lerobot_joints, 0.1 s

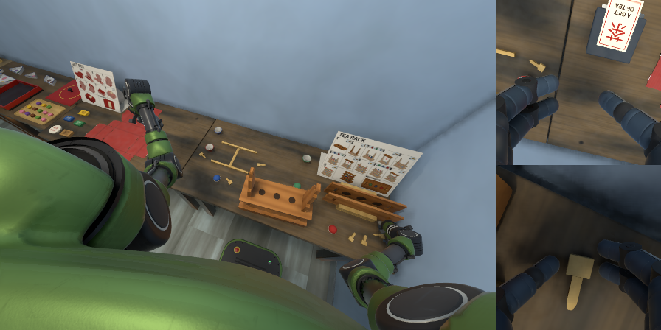R joints 49 15 61 36 -54 79, 455 -613 781, 7 -37 -92, -88 -45 12, 35, tips 0 -26 145, 12 26 147, -12 26 146. L joints 43 38 78 -27 -92 -134, 503 678 1086, 1 -8 -100, -11 99 -8, 36, tips 0 27 145, 12 -26 147, -12 -25 146. Torso joints 730. Base. Camera 97 24 1720, 48 17 -86, 33 -94 0
{"right_j1.pos": 49.1, "right_j2.pos": 14.5, "right_j3.pos": 60.7, "right_j4.pos": 35.6, "right_j5.pos": -53.9, "right_j6.pos": 79.0, "right_grip.pos": 28, "right_thumb_x.pos": 0.0, "right_thumb_y.pos": -26.3, "right_thumb_z.pos": 145.1, "right_index_x.pos": 11.5, "right_index_y.pos": 25.6, "right_index_z.pos": 146.6, "right_middle_x.pos": -11.5, "right_middle_y.pos": 26.2, "right_middle_z.pos": 146.4, "left_j1.pos": 43.4, "left_j2.pos": 38.1, "left_j3.pos": 77.7, "left_j4.pos": -27.5, "left_j5.pos": -91.9, "left_j6.pos": -134.1, "left_grip.pos": 29, "left_thumb_x.pos": 0.0, "left_thumb_y.pos": 27.5, "left_thumb_z.pos": 145.2, "left_index_x.pos": 11.5, "left_index_y.pos": -25.9, "left_index_z.pos": 146.8, "left_middle_x.pos": -11.5, "left_middle_y.pos": -25.4, "left_middle_z.pos": 146.4, "t1.pos": 730.5, "forward.pos": 0.0, "left.pos": 0.0, "turn_left.pos": 0.0}

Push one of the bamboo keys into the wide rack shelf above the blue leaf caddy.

{"right_j1.pos": 49.0, "right_j2.pos": 14.6, "right_j3.pos": 60.4, "right_j4.pos": 35.5, "right_j5.pos": -53.8, "right_j6.pos": 79.0, "right_grip.pos": 21, "right_thumb_x.pos": 0.0, "right_thumb_y.pos": -22.4, "right_thumb_z.pos": 145.1, "right_index_x.pos": 11.5, "right_index_y.pos": 20.6, "right_index_z.pos": 146.6, "right_middle_x.pos": -11.5, "right_middle_y.pos": 21.2, "right_middle_z.pos": 146.4, "left_j1.pos": 43.4, "left_j2.pos": 38.2, "left_j3.pos": 77.6, "left_j4.pos": -27.5, "left_j5.pos": -91.8, "left_j6.pos": -134.1, "left_grip.pos": 29, "left_thumb_x.pos": 0.0, "left_thumb_y.pos": 27.7, "left_thumb_z.pos": 145.2, "left_index_x.pos": 11.5, "left_index_y.pos": -25.6, "left_index_z.pos": 146.4, "left_middle_x.pos": -11.5, "left_middle_y.pos": -25.7, "left_middle_z.pos": 146.5, "t1.pos": 730.3, "forward.pos": -0.1, "left.pos": -0.1, "turn_left.pos": 0.0}
